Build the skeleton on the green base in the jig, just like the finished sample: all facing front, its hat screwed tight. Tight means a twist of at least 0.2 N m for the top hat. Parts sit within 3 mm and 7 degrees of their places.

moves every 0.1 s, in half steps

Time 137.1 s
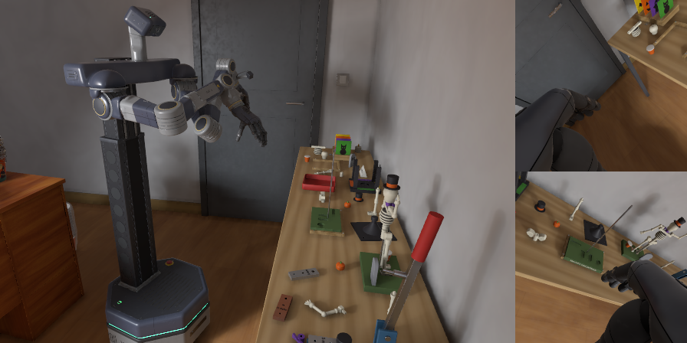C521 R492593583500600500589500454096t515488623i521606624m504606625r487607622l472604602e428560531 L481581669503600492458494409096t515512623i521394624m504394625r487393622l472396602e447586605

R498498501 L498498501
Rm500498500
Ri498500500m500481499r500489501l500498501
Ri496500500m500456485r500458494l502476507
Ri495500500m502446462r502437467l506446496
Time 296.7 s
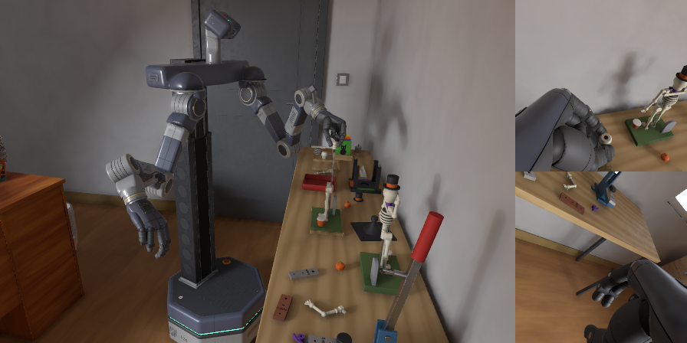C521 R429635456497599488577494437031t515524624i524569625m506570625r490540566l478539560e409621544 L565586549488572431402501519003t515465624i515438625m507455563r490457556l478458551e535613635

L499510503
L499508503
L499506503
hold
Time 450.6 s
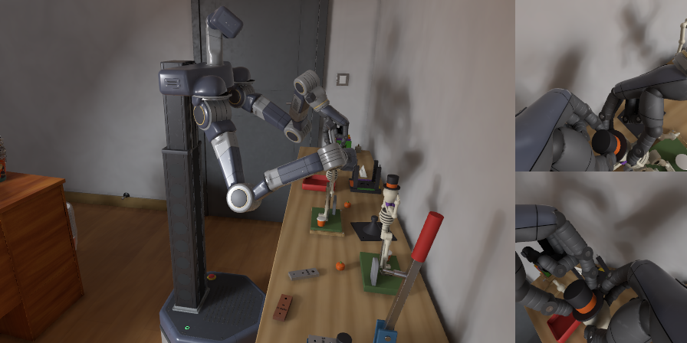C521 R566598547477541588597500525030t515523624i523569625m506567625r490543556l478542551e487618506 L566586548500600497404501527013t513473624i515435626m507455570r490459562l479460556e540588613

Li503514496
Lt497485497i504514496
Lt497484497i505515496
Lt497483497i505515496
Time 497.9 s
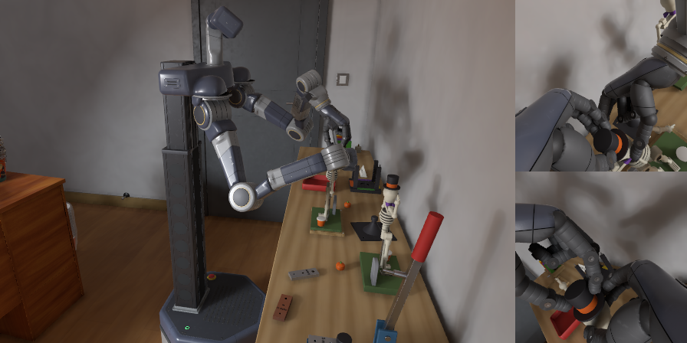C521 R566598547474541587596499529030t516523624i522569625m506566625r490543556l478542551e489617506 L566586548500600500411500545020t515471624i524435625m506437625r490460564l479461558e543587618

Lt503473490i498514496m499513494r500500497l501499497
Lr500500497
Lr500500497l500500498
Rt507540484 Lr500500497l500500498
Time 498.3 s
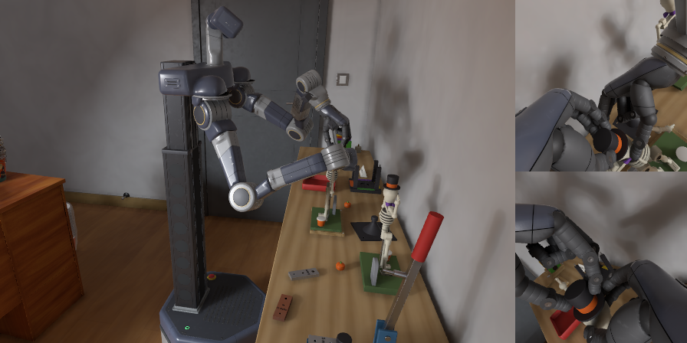C521 R566598547474541587596499529030t516523624i522569625m506566625r490543556l478542551e489617506 L566586548500600500411501545020t515471624i524435625m505437625r490460560l479460555e543587618

hold
R498498501 L498496501r500499497l500499498
hold
hold
L499496503500514500500r499499499l500499498
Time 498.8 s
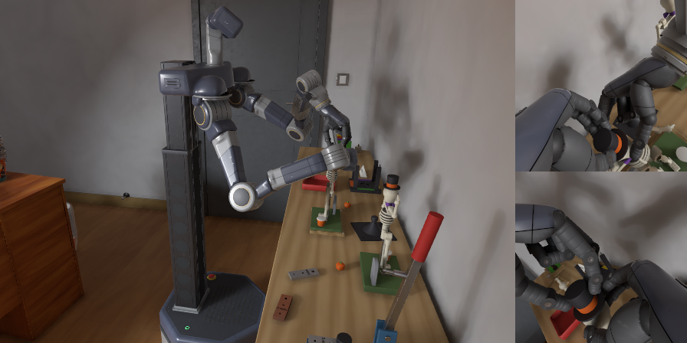C521 R566598547474541587596500529030t515523624i522569625m506566625r490543556l478542551e489617506 L566586548500600500411500545020t515471624i524435625m505437625r490459557l479459553e543587618

Rt506540483 L499496503500526500500
L499498503498520501500
Lt501471488i498516494r500499499
L496496502500502500500t501467486i498518494m500514493
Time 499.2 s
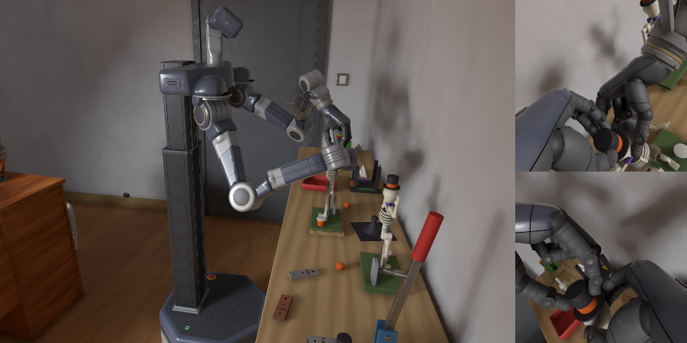C521 R566598547474541587596500529030t515523624i522569625m506566625r490543556l478542551e489617506 L566586548500600499417500556020t517471624i523435625m505438625r490458556l478458551e543588620

Lt502464483i497520492m500516492r500499499
L498496501500504500500t502463483
L496498502502516499500
L496498502502528499500t501463483
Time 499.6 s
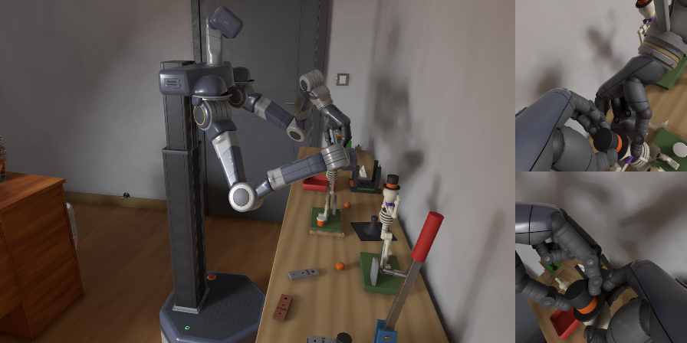C521 R566598547474541587596500529030t515523624i522569625m506566625r490543556l478542551e489617506 L566586548500600500420500560019t518471624i522434625m504438625r490457556l478458551e543588621

L498496501500522500500
L498496501
Rt505540483
Lt497464483i499522492
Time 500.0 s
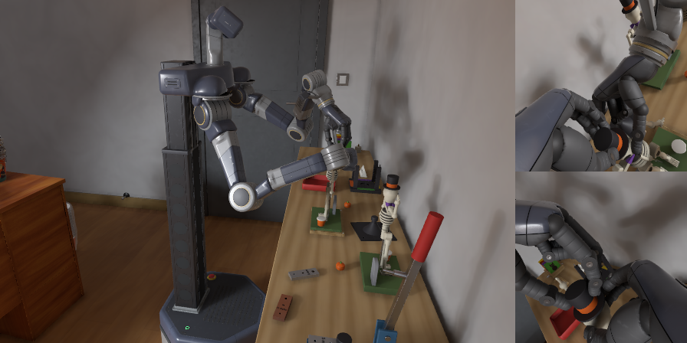C521 R566598547474541587596500529030t515523624i522569625m506566625r490543556l478542551e489617506 L566586548500600500426500567019t519470624i522434625m504439625r490457556l478458551e544589622

L496498502500504500500
L496498502499516498500
Ri499478493 L496498502499526498500
L496498502500518500500t496464482
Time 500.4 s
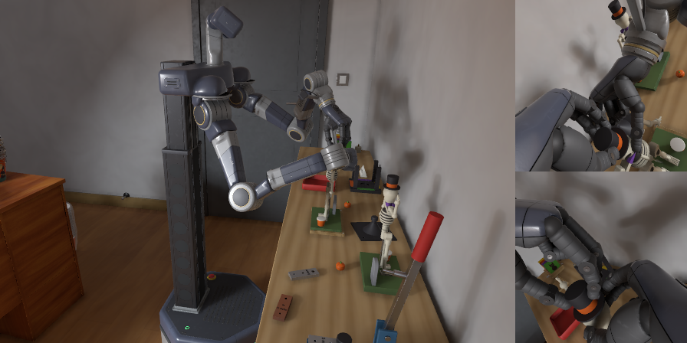C521 R566598547474541587596500529030t515523624i522568625m506566625r490543556l478542551e489617506 L566586548501600500434500575018t520470624i524434625m504439625r490457556l478458551e544589623

hold
L496496500500504500500t494464483
hold
Lt493465483
L498498501
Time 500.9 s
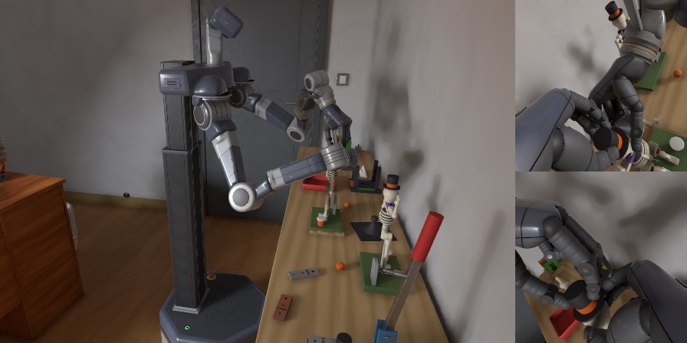C521 R566598547474541587596500529030t515523624i523568625m506566624r490543556l478542551e489617506 L566586548501600500435500576018t520470624i524434625m504439625r490457556l478458551e544589623

Rt504540484m500484494 L498498501498514501500
Rt503537486i499480494m500486495 L498498501499524503500t492464483
Rt502531489i499483495m500489496r500500499
Rt503536487i498482494m500487495 L498498501500508500500t490464483
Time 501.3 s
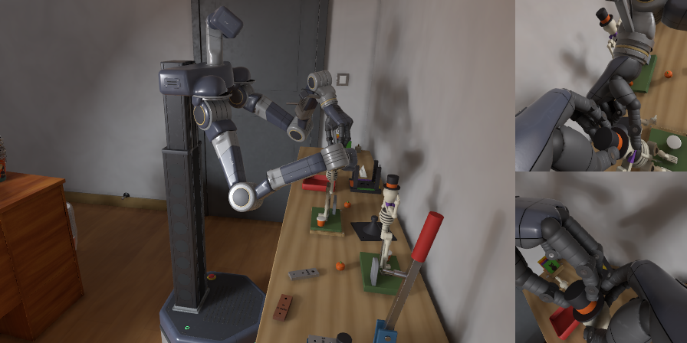C521 R566598547474541587596500528030t515522624i524568625m506566625r490543556l478542551e489617506 L566586548500600500443500582018t520470624i524434625m504440624r490457556l478458551e544590624

Rt503539484i497480493m500485494
Rt503541483i497479493
L498498501500504500500
L498498501500514500500t490464483m502514493
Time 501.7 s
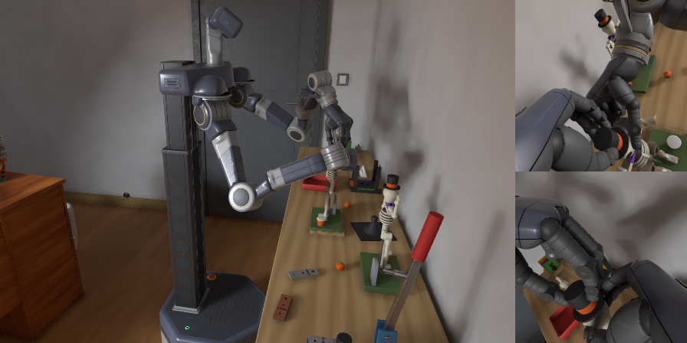C521 R566598547474541587596500528030t515522624i523568625m507566624r490543555l478542551e489617506 L566586548500600500444500583018t519470624i524434625m504440624r490457556l478458551e544590624

L498496501500524500500
L496496502500520500500
Lt497466484m500512494
L492496502t517477490i496521493m499514493
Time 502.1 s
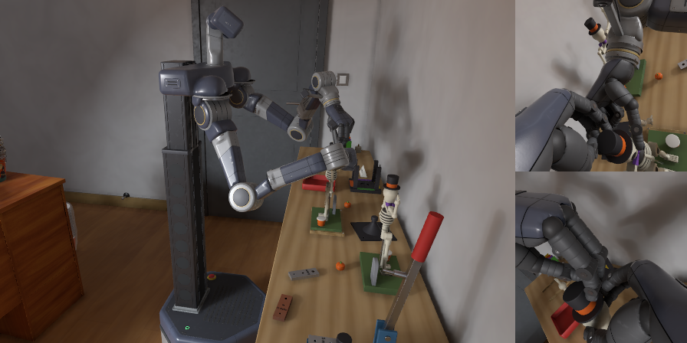C521 R566598547473541587596500530030t515522624i523568625m507566624r490543555l478542551e489617506 L567586548500600500454500589000t501447614i524440624m507444623r490457556l478458551e544590625

Lt516486495m498515493
Li497518493
Lt515485492i496519492m498518491
R504500494 Lt516483491m503519490
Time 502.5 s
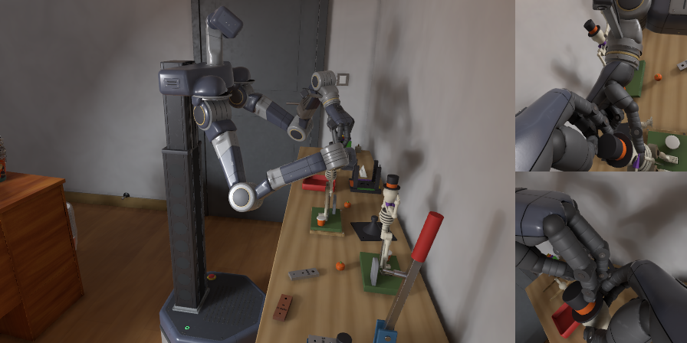C521 R565598548473541587595500530030t515522624i523568625m507566624r490543555l478542551e489617506 L566586547501600500454501589000t502447615i523443624m503443625r490457556l478458551e544589625

Lm502519490
L498500505501500502500i499519492
L503500501m498519490
L504496500t515483492i499518492
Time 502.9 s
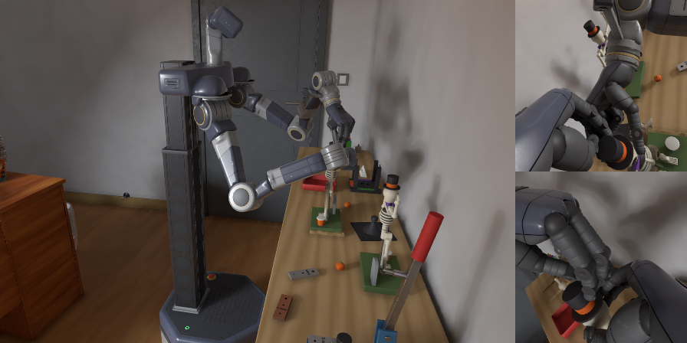C521 R566598547473541587595500530030t515522624i523568625m507566625r490543555l478542551e489617506 L567586546500600499455500589000t503446615i522447624m507444625r490457556l478458551e544589624

L504490498t515482491m498520489
L502482499m499522488
L501476502t515480490i494512495m499523488
L501472506t514480489
